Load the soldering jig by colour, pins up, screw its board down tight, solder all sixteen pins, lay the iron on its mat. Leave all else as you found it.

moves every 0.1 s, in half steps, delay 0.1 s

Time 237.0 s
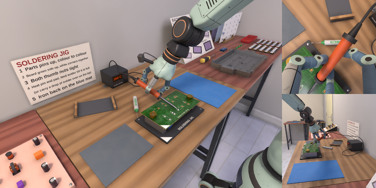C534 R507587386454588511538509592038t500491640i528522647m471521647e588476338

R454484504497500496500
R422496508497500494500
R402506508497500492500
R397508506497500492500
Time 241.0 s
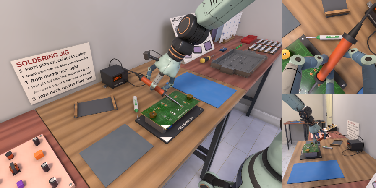C534 R512587391454588511539509592038t500491640i528522647m471521647e589476337

hold
hold
hold
hold
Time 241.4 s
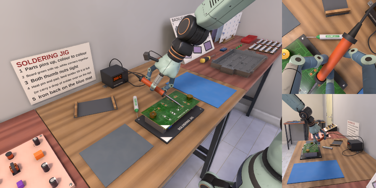C534 R512587391454588511539509592038t500491640i528522647m471521647e588476338

hold
hold
hold
hold
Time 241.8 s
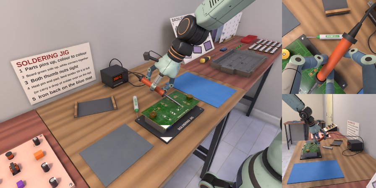C534 R512587391454588511539509592038t500491640i528522647m471521647e588476338

hold
hold
hold
hold
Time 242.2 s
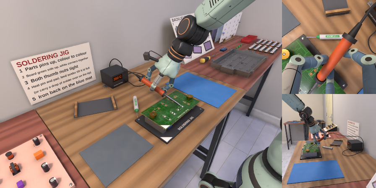C534 R512587391454588511539509592038t500491640i528522647m471521647e588476338

hold
hold
R494488499
R482478499500500498500
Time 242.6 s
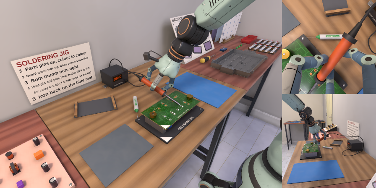C534 R512587391454588511539509592038t500491640i528522647m471521647e588476338

R447484497497500496500
R414498495497498494500
R394506497497500492500
R391508495497500492500
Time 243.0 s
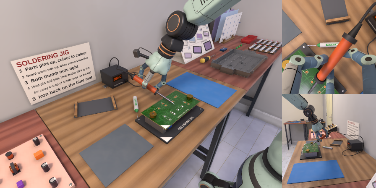C534 R502584390457590509539509592038t500491640i528522647m471521647e584478341

R391508495495500493500
R394512497495500493500
R406528497497500492500
R422546498497500494500
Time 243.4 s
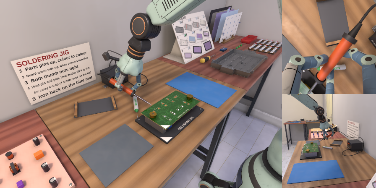C534 R478587390463593506539509591038t500491640i528522647m471521647e567485349

R457556498497500496500
R486556501497500496500
R500540500
R502524502
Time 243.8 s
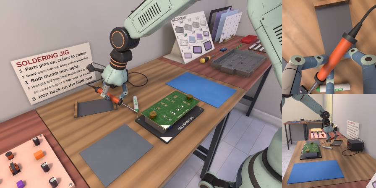C534 R468598389468595504540509591038t500491640i528522647m471521647e554494354

R502512500500500500500
R500506500
R500504500
hold
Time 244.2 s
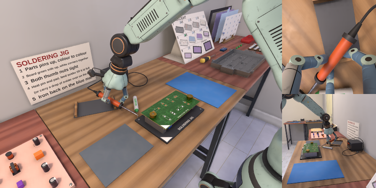C534 R468601389468595504540510591038t500491640i528522647m471521647e553495355

hold
hold
hold
hold
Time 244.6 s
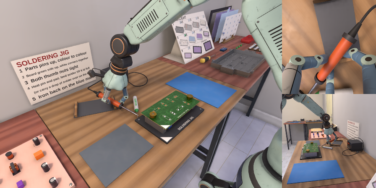C534 R468602389468595504540510591038t500491640i528522647m471521647e553495355

hold
hold
hold
R500484500
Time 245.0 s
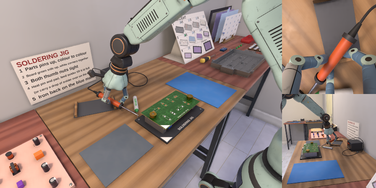C534 R468602389468595504540510591038t500491640i528522647m471521647e553495355

R502466500500500502500
R514440498503500506500
R530426499503500508500
R560440505503500508500
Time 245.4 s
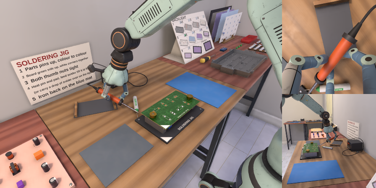C534 R469595389466594505540509591038t500491640i528522647m471521647e557492353

R587470511503500508500
R602488512503500508500
R606490511503500506500
R604490512503500506500
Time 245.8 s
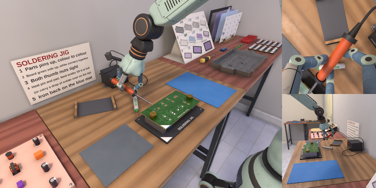C534 R485586391460591507539510591038t500491640i528522647m471521647e572483348

R600492512503500506500
R596494511503500506500
R589496510503500504500
R570502508503500504500
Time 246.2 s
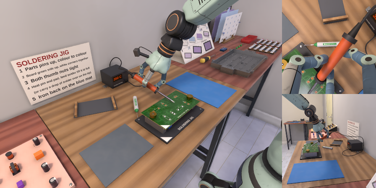C534 R507584393455589509539510592038t500491640i528522647m471521647e586477340

R546510506
R525512504502500500500
R511512502
R502510500
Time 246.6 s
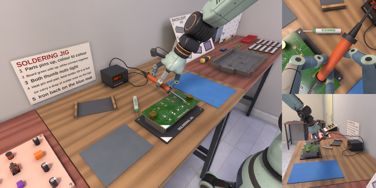C534 R518585395453588511539509592038t500491640i528522647m471521647e590476336

R500508500
hold
hold
hold
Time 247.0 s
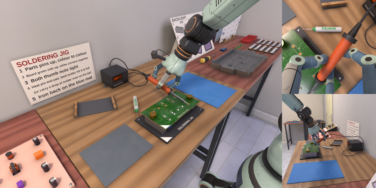C534 R519587395454588511539509592038t500491640i528522647m471520647e589476337

hold
hold
hold
hold
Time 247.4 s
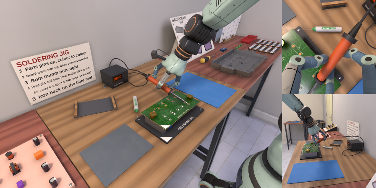C534 R519587395454588511539509592038t500491640i528522647m471520647e589476337

hold
hold
hold
hold
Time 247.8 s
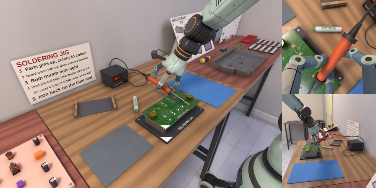C534 R519587395454588511539509592038t500491640i528522647m471520647e589476337

hold
hold
hold
hold
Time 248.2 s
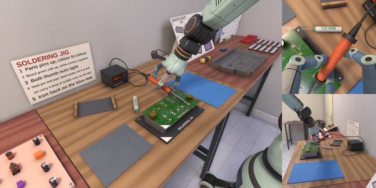C534 R519587395454588511539509592038t500491640i528522647m471520647e589476337

R494488499
R484478499
R454484494497498496500
R421496490497498494500
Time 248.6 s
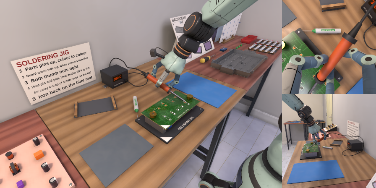C534 R517585395454588511539509592038t500491640i528522647m471521647e590476336

R401504490497500494500
R399506490497500494500
R398506488497500494500
R396506488497500494500
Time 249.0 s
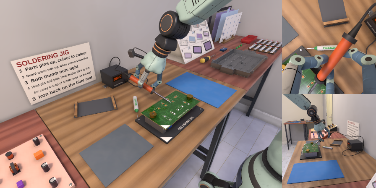C534 R498585393459591509539509592038t500491640i528522647m471521647e580479344

R396508488495500495500
R400512488495500495500
R417532491497500494500
R438552493497500494500
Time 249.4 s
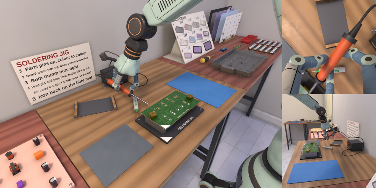C534 R476587390463593506539510591038t500491640i528522647m471521647e565486350

R467556498497500496500
R490552500497500496500
R500536500
R500520500
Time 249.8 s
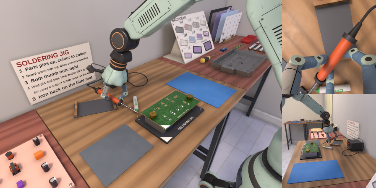C534 R468598389468595504540510591038t500491640i528522647m471521647e554494354

R502510500
R502506502
R500504502
hold
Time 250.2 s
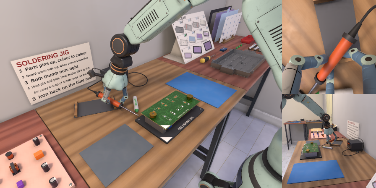C534 R468602389468595504540510591038t500491640i528522647m471521647e553495355

hold
hold
hold
hold
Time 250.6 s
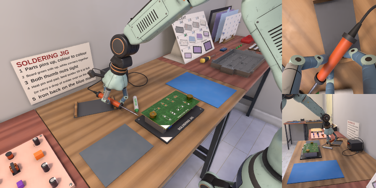C534 R468602389468595504540510591038t500491640i528522647m471520647e553495355

hold
hold
hold
R500480500
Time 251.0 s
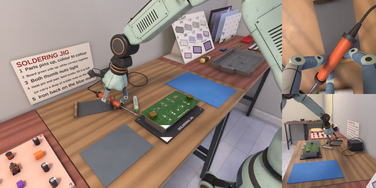C534 R468602389468595504540510591038t500491640i528522647m471520647e553495355

R504458499503500504500
R522436500503500506500
R545426504503500508500
R575446511503500508500
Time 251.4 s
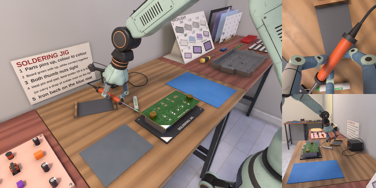C534 R468596389466594505540510591038t500491640i528522647m471521647e558491353

R601474516503500508500
R611488520503500508500
R613490520505500507500
R609490519505500507500
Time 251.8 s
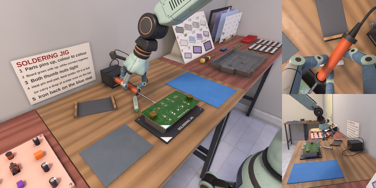C534 R489586393460591507539510592038t500491640i528522647m471521647e574482347

R605492520503500506500
R588498517503500506500
R565506513503500504500
R536512508
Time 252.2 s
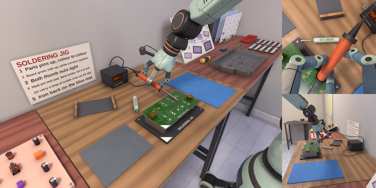C534 R511584396454588510538509592038t500491640i528522647m471521647e587477340

R515514503500500500500
R504512501
R502508500
hold
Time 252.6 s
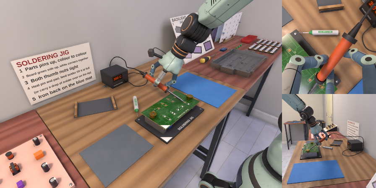C534 R516587397453588511538509592038t500491640i528522647m471521647e587477339

R500502500
hold
hold
hold
